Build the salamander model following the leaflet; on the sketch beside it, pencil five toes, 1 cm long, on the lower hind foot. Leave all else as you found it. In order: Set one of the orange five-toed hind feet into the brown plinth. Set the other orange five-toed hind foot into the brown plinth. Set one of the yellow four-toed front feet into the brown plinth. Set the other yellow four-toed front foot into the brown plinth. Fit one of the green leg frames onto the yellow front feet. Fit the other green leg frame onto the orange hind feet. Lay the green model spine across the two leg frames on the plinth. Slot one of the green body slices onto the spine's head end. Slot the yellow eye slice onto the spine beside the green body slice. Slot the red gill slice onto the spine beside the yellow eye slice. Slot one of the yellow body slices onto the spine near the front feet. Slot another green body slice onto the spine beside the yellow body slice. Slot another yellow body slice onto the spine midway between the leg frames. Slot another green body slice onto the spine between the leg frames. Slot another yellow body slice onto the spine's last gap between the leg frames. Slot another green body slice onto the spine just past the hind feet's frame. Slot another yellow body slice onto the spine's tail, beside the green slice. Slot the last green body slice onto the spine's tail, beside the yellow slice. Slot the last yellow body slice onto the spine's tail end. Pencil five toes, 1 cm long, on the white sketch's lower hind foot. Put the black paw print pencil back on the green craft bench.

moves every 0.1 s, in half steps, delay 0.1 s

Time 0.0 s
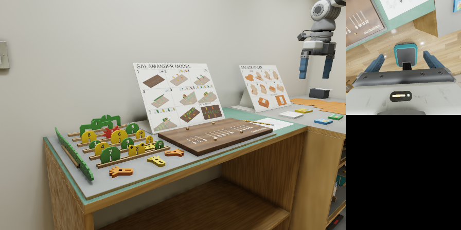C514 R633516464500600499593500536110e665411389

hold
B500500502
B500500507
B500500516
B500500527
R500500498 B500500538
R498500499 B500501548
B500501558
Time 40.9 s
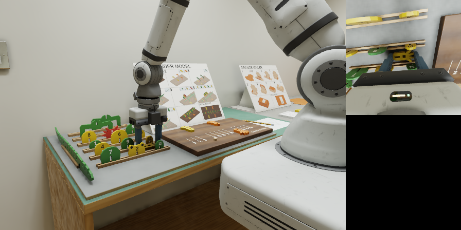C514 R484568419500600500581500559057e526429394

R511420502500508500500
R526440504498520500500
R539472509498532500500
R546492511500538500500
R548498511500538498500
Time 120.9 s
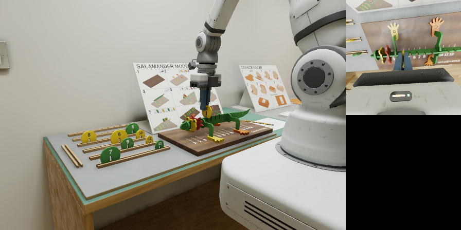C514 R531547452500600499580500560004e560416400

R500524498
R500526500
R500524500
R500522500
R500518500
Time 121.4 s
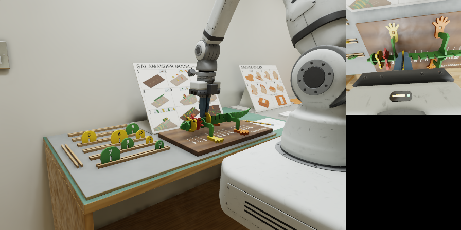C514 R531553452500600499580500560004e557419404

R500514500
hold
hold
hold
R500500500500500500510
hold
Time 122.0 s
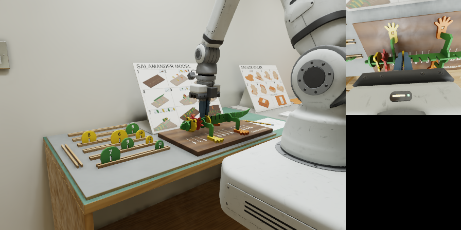C514 R531555452500600499580500560004e556420405

hold
hold
hold
hold
R500478500
R498456499
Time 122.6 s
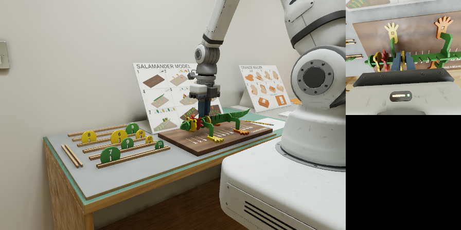C514 R531555452500600499580500560014e557419404

R487438497500490500500
R471438499500480500500
R455458501500470500500
R444486499500464500500
R442500498498462500500
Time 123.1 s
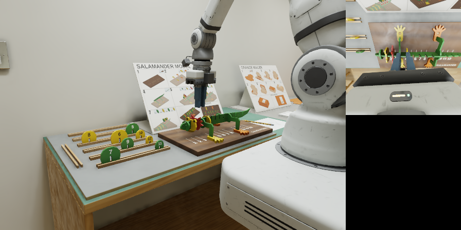C514 R524542452500600500569500572014e557416397

R440502498498460500500
R440500498500460500500
R440502498500460500500
R440502498500462502500
R442502500500462502500
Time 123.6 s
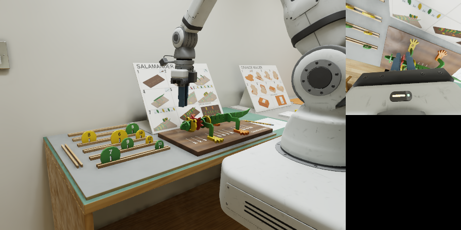C514 R508543451501600499539501592014e549419399

R442500500500460502500
R442500498500460500500
R440500498500460500500
R440500498500460500500
R442500498500462502500
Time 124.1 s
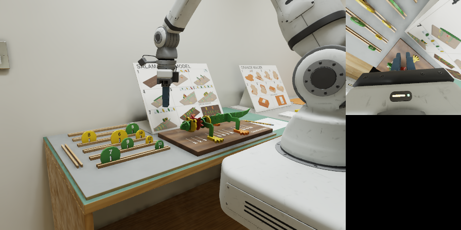C514 R493543450501600499504501600014e541423401

R442502498500462502500
R440500498500460502500
R440500500500460500500
R440500500500462500500
R442502498500462500500
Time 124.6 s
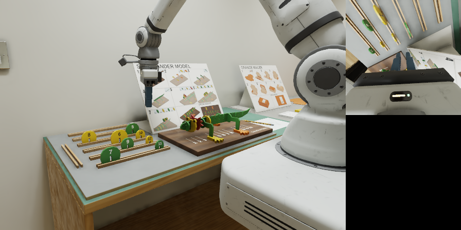C514 R477543450501600499469501595014e533428402

R440508498500460502500
R444516499500462502500
R456538498500472500500
R471556499500482500500
R485554499500490502500
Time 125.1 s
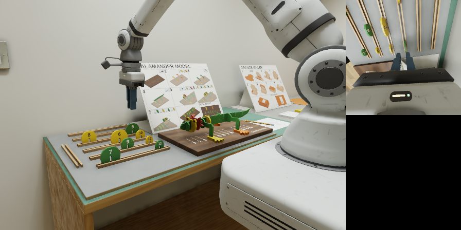C514 R464549449501600499442501581014e523436405

R496538501
R502522500
R502514500
R500506500
hold
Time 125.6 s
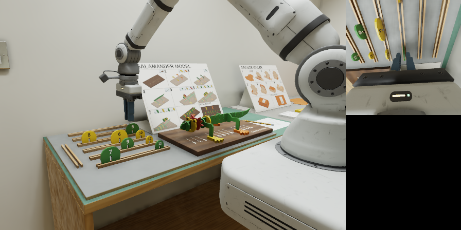C514 R463557449500600500439500579014e521439406

hold
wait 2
R498514500
R496530501501500498500
R496536501
R498528500
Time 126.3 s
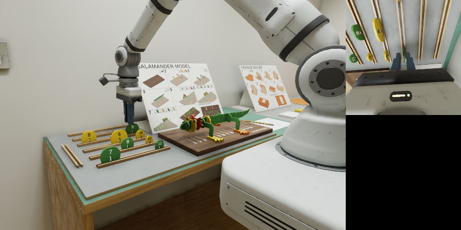C514 R462561449501600500439501579014e519442408

R502518500
R502512500
hold
hold
R500498500500500500486
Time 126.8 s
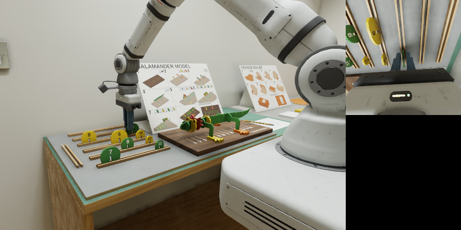C514 R462565449501600500439500579014e518443408

hold
hold
hold
hold
R500500500
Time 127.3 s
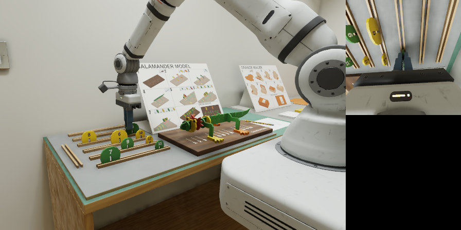C514 R462565449501600500439501579004e518443408

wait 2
R500482500
R500460500
R500432500
R502412500
R510396500500504500500
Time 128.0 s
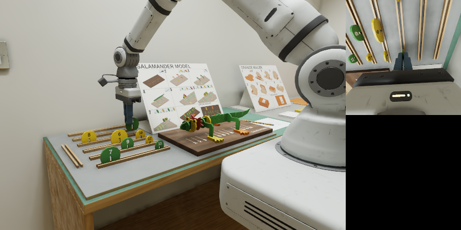C514 R462555450501600500439500579004e522437405

R520396499500512500500
R539428501500524500500
R554464503498534500500
R563488505498538500500
R563496505500538500500
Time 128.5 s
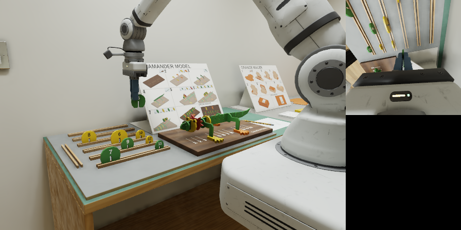C514 R471537450500600500455500590004e534427400

R564500503500538498500
R563500503500540498500
R563500505500540500500
R563500505500538500500
R564500503500538500500
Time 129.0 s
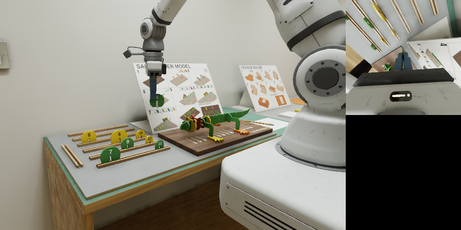C514 R488536451500600500489500599004e543422399

R563500505500540500500
R563498505500540500500
R565498505500538500500
R564500503500538498500
R564500503500538498500
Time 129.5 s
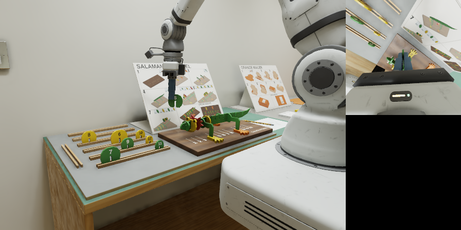C514 R504536453500600500524500597004e551418397

R563500503500538500500
R563500505500540500500
R563500503500540500500
R563500503500538500500
R564500503500538500500
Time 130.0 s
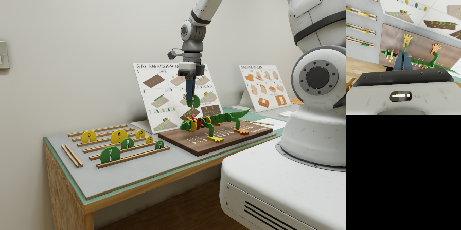C514 R521536454500600500557501582004e559415396

R563500505500538498500
R554506503500534498500
R542514504500526498500
R527522502500516500500
R513526501500508500500
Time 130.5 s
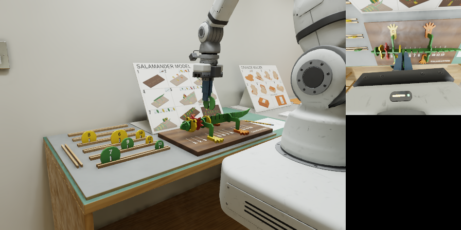C514 R535538455500600499578500562004e564414396

R504522499
R500514500
R500506500
hold
hold
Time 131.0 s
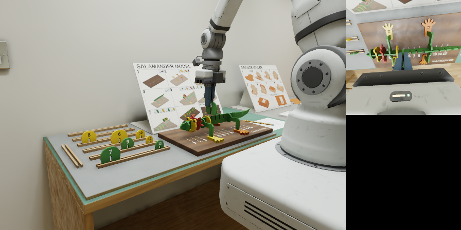C514 R535543455500600499579500561004e563415398

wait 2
R500506502500500498500
R500514502
R499522502500500498500
R500522500
R500522500
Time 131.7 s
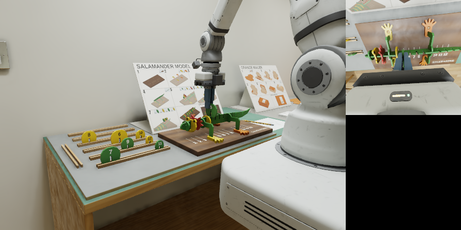C514 R535546456501600499579500561004e561417401

R500522500
R500524500
R500522500
R500520500
R500518500
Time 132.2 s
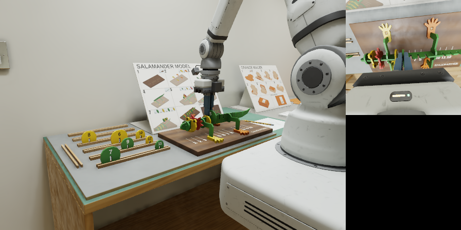C514 R535552456501600499579500561004e559419405

R500516500
R500510500
R500506500
hold
hold
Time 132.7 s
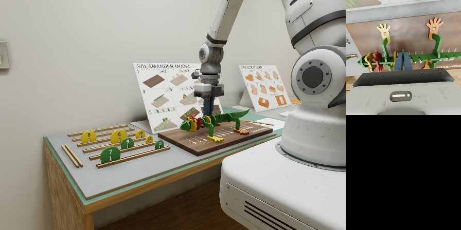C514 R535555456501600499579500561004e558420407

R500502500500500500510
hold
hold
hold
hold
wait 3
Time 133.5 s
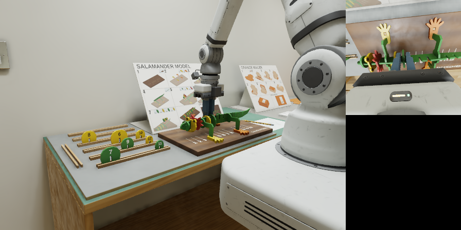C514 R535555456501600499579500561014e558420407

R500478500
R498456499500498500500
R484438494500492500500
R468436487500482500500
R448458482500470500500
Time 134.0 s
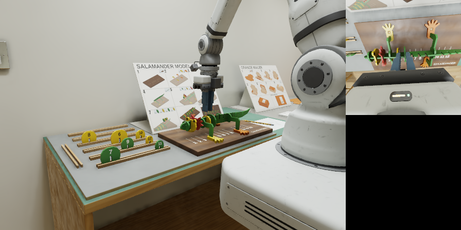C514 R532544454501600499575499566014e561416399

R437486476500464500500
R430502476498462500500
R430502474498460500500
R432502473500460502500
R432500473500462502500
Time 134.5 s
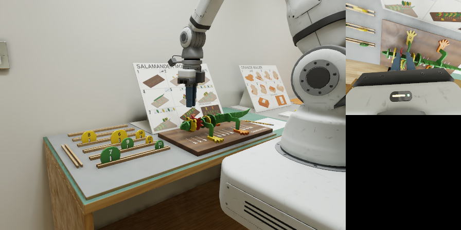C514 R515542448501600500549500587014e554417396

R430502476499462502500
R430502476498460500500
R430502474500460500500
R432500473500462502500
R432502473500462502500
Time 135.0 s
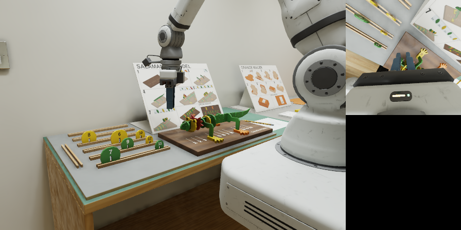C514 R497543441501600500515500599014e545419395

R430502476500460502500
R430502474500460500500
R430500474498462500500
R432500473499462502500
R432502475500460502500
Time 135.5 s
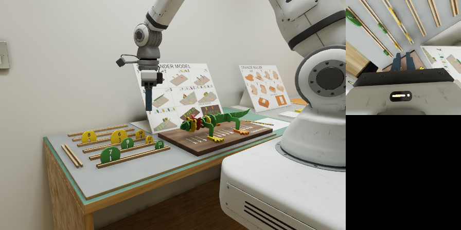C514 R479543434501600499480501598014e536423393

R432500473500460502500
R430502474500462500500
R430506476500462500500
R435514477500462502500
R448534480500470502500
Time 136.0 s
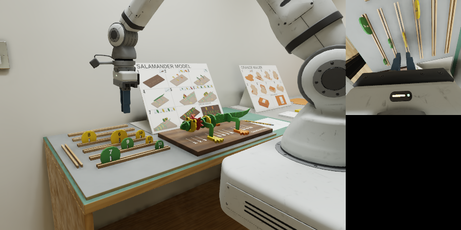C514 R461545427501600500447500585014e525428392

R466552486500480502500
R482550494500490500500
R493536498
R500520500
R500514500
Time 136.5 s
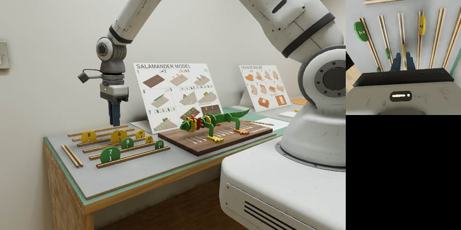C514 R456555425501600500439500579014e518434393

hold
hold
hold
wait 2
R500516500
R500530500498498500500
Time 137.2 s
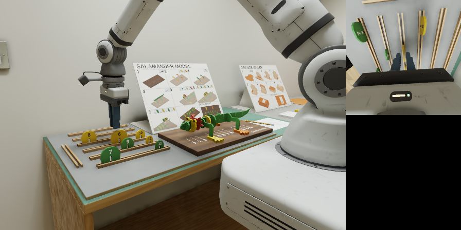C514 R456556425500600500439500580014e517435394

R498534500
R499526502
R500518500
R500512500
R500506500
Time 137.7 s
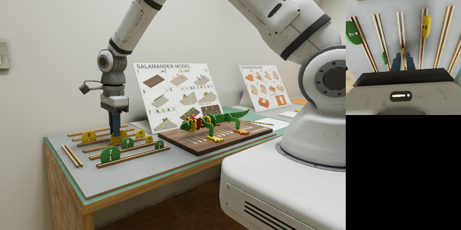C514 R456563425500600499439501579014e515439396

hold
hold
R502500500500500500486
hold
hold
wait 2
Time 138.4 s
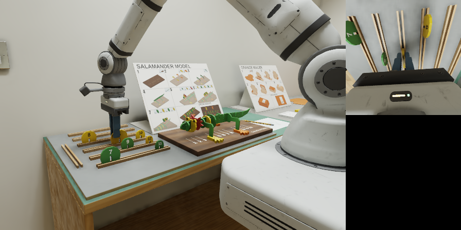C514 R456564425500600499439501579004e515439396

hold
hold
hold
R500480500
R500460500
R500430500
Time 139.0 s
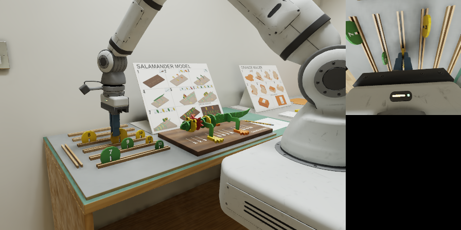C514 R456560425500600499439501579004e516437395

R502412500
R509396504500506500500
R522398507500512500500
R545428516500524500500
R563464524500532500500
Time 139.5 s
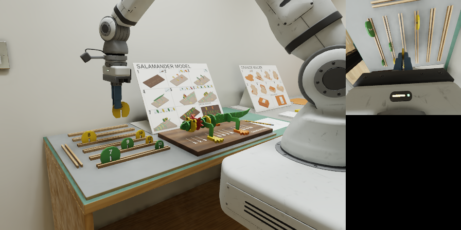C514 R460537427500600500446500584004e529426390

R573488528500538498500
R573496528500540498500
R575500527500540498500
R575500527500538500500
R575500527500538500500
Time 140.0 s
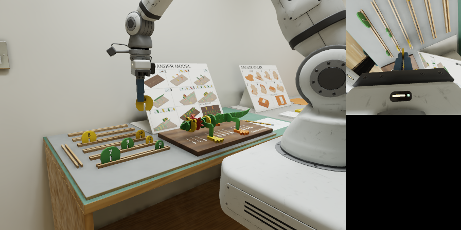C514 R479535435500600499478500598004e540420391

R573500528500540500500
R573500528500540498500
R575500529500538498500
R575500527502538500500
R573500528502538500500
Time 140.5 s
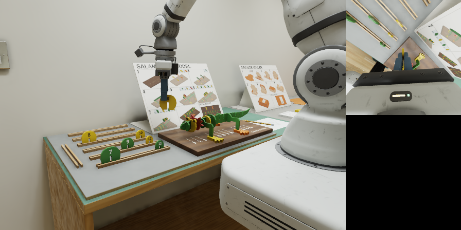C514 R499536442499600500514501599004e550416392

R573500528500540498500
R573500528500540498500
R575500527500538500500
R575498527500538500500
R573498528500540500500
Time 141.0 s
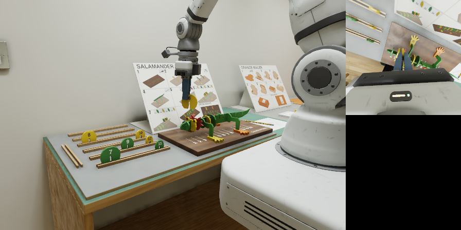C514 R518535450499600499547501588004e558414393

R573500528501540498500
R573500528501538498500
R573500528500536500500
R563508524500534500500
R550516519500528498500
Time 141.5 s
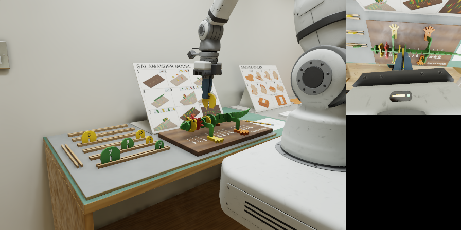C514 R536536457499600500574501567004e565414395

R530522511500516498500
R514524507
R504522501502502500500
R502514500
R500506500
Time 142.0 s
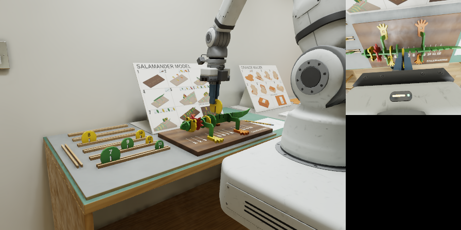C514 R540541459500600500579500561004e565415399

hold
hold
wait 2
R500508500
R498516500
R499522502
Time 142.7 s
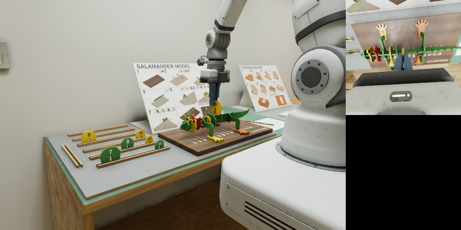C514 R540543459500600500579500561004e564416400

R500522502
R500522500
R500522498
R500524500
R500524500
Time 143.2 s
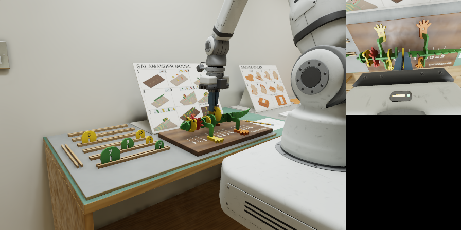C514 R540549459500600500579500561004e562418404

R500522500
R500520500
R500514500
R500510500
hold
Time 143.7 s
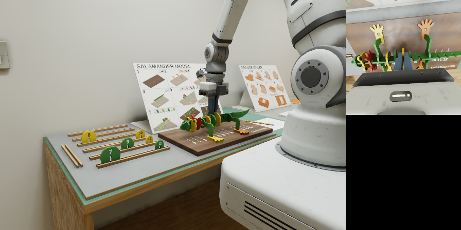C514 R540554459500600500579500561004e561420408

R500502500
hold
hold
R500500500499500502510
hold
R500500500500500500500
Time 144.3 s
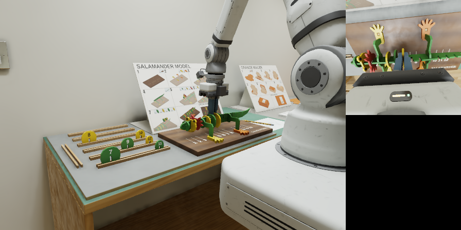C514 R540554459499600500579501561013e561420408

hold
hold
hold
R502478500
R497456497
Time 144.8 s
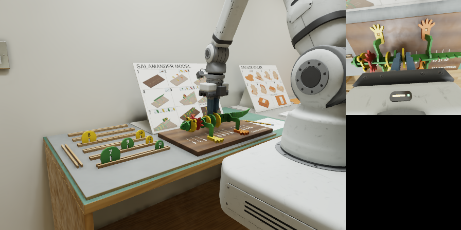C514 R540553459500600500579500561014e562419407

R484438485500492500500
R466438471500482500500
R446460455500470500500
R435486444500464500500
R428500441500462500500
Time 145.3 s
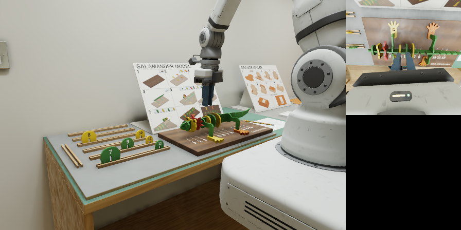C514 R530541450500600500566500575014e561414395

R428502441500460500500
R428502439498460500500
R428502439498460500500
R428502439498460500500
R428502439500460500500
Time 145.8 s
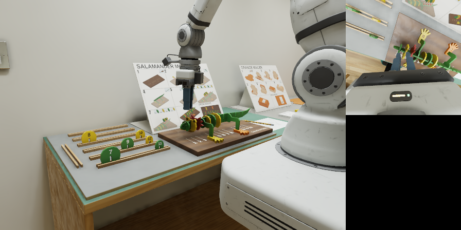C514 R511542434500600500536500593014e554414389

R428502441500462502500
R428502441499462502500
R428502441498460500500
R428502439500460500500
R428502439500460500500
